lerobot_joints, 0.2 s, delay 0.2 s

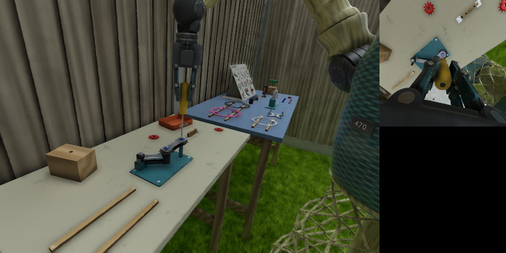R joints 153 25 23 120 -44 -50 129, 618 -186 235, 0 -1 -100, -100 -7 0, 24. Torso joints 594. Camera 609 415 369, -2 -93 -38, -100 0 6
{"j1.pos": 152.9, "j2.pos": 24.8, "j3.pos": 23.0, "j4.pos": 120.4, "j5.pos": -43.6, "j6.pos": -50.0, "j7.pos": 129.0, "grip.pos": 22, "t1.pos": 593.6}

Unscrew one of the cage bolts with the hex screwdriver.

{"j1.pos": 148.0, "j2.pos": 32.9, "j3.pos": 31.2, "j4.pos": 120.1, "j5.pos": -52.5, "j6.pos": -57.4, "j7.pos": 93.1, "grip.pos": 14, "t1.pos": 592.8}
